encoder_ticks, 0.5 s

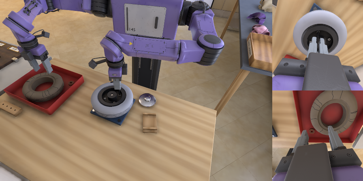R joints 124 87 60 112 -49 -113 62, 430 -420 171, 0 0 -100, 0 -100 0, 56. L joints 87 11 93 94 -55 -113 -137, 428 -58 143, -1 -1 -100, 98 21 -1, 9. Torso joints 714. Base. Camera 888 120 637, -67 -13 -73, -21 98 2
3460,3032,2730,3321,1485,757,2755,56,3038,2172,3109,3118,1420,759,484,9,714,0,0,2048

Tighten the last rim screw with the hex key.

3460,3033,2730,3322,1484,758,2755,56,3058,2171,3087,3117,1422,783,611,0,714,0,0,2048
